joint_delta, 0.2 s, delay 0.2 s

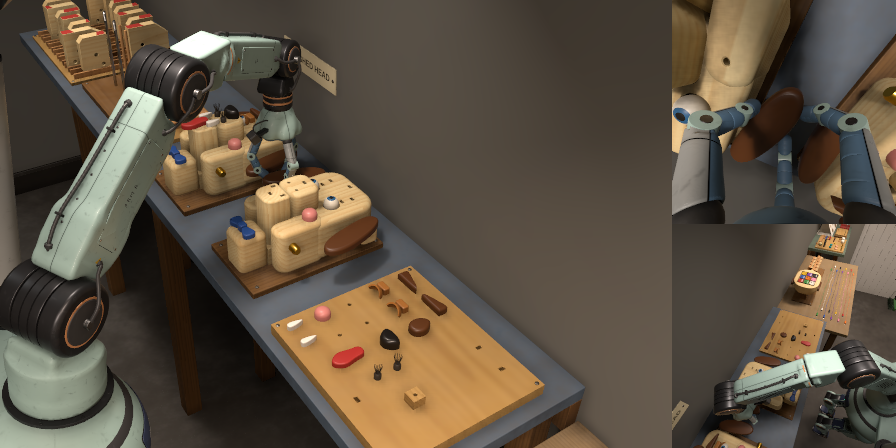R joints -38 39 66 -8 75 -56, 462 350 79, -5 -10 -99, -12 99 -10, 46, tips 0 -38 147, 22 15 144, -23 15 144. Torso joints 275. Base. Camera -16 -933 957, 35 73 -59, 91 -42 2

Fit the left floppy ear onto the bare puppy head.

R499496510500494501485t500519494i495488496m502488497 B500500500
